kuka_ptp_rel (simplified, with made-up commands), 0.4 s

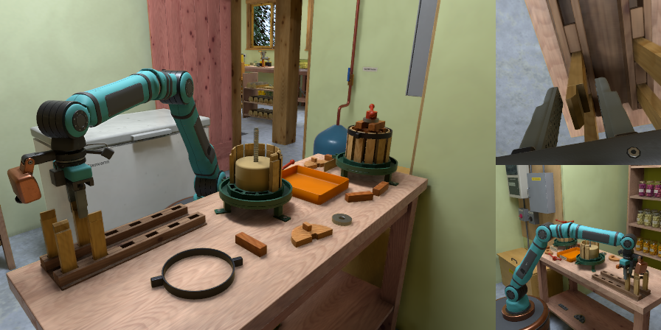R joints 12 28 68 0 84 28, 914 -181 122, 0 0 -100, 64 77 0, 34. Base. Camera 1661 273 500, -95 -5 -32, -6 100 0

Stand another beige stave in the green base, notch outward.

PTP_REL {A1 -0.04, A2 0.04, A3 -0.12, A4 0.00, A5 0.08, A6 0.04}
GRIP(0.0)
